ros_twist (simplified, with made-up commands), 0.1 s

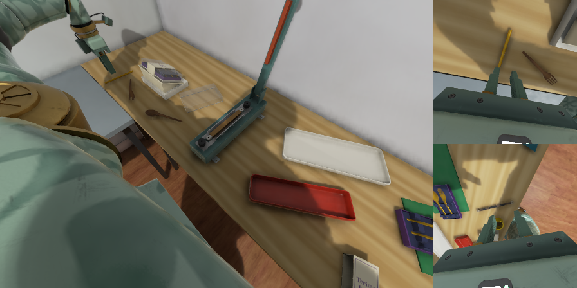R 402 -416 175, -1 0 -100, -81 -58 0, 40. L 344 760 55, -2 -2 -100, 5 -100 1, 24. Base. Camera 253 49 422, 36 37 -86, 72 -69 0

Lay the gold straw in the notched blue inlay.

right_twist: {linear: {x: 0.000, y: 0.000, z: 0.000}, angular: {x: 0.00, y: 0.00, z: 0.00}}
right_gripper: {position: 0.040}
left_twist: {linear: {x: -0.023, y: 0.027, z: -0.058}, angular: {x: 0.02, y: -0.04, z: -0.31}}
left_gripper: {position: 0.024}
cmd_vel: {linear: {x: 0.000, y: 0.000}, angular: {z: 0.00}}
